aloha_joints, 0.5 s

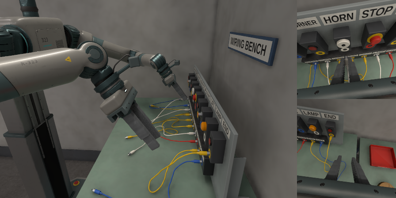R joints 77 71 -77 123 59 -71 55, 622 -391 320, 57 1 -82, 1 -100 0, 35. L joints 62 37 -70 102 36 -79 63, 741 192 205, 59 1 -81, 1 -100 0, 12. Torso joints 858. Base. Camera 667 -794 607, -13 91 -38, 99 12 -3
[1.076, 0.637, -1.227, 1.789, 0.637, -1.380, 1.097, 0.09, 1.339, 1.245, -1.347, 2.152, 1.023, -1.238, 0.959, 0.27, 0.858, 0.000, 0.000, 0.000]

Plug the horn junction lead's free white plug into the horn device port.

[1.090, 0.609, -1.220, 1.706, 0.651, -1.346, 1.053, 0.00, 1.339, 1.245, -1.347, 2.152, 1.023, -1.238, 0.959, 0.27, 0.858, 0.000, 0.000, 0.000]
